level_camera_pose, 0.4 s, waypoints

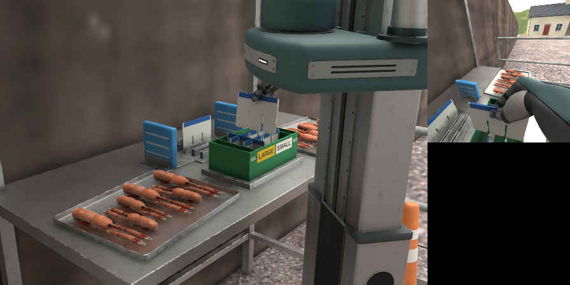R 128 304 1321, -51 76 41, 69 7 72, 0, tips 15 41 125, 16 55 126, 7 44 68. Base. Camera 522, 0 32 95, 100 0 0
R532576580449576541569507572000t500500500i500500500m500500500 B500500500

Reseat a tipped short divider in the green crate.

R531591580449576539570510571000t500507498i501494498m500500501
